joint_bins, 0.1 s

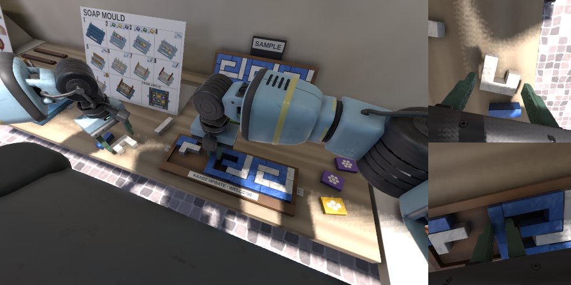R joints 111 -8 -96 76 88 -84 -96, 438 127 895, 0 0 -100, 1 -100 0, 18. L joints 111 85 -96 121 -95 82 -67, 379 422 901, 1 0 -100, -97 24 -1, 70. Torso joints 427. Base. Head 21 53. Camera 172 26 1328, 56 21 -80, 36 -93 0

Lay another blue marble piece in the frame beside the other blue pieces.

128 128 128 128 128 128 128 22 126 127 127 128 126 127 129 163 128 128 128 128 128 128
